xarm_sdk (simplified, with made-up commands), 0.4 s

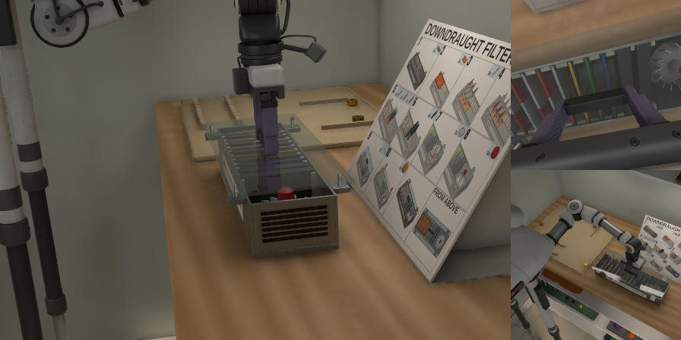R 567 -388 909, 0 0 -100, 0 -100 0, 80. Base. Camera 393 -1544 1232, 12 94 -30, 99 -15 -6
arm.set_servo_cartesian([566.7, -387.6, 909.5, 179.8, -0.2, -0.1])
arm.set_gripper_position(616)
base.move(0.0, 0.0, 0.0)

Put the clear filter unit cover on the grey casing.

arm.set_servo_cartesian([566.0, -387.1, 899.4, 179.8, -0.3, -0.1])
arm.set_gripper_position(538)
base.move(-0.1, 0.0, 0.0)
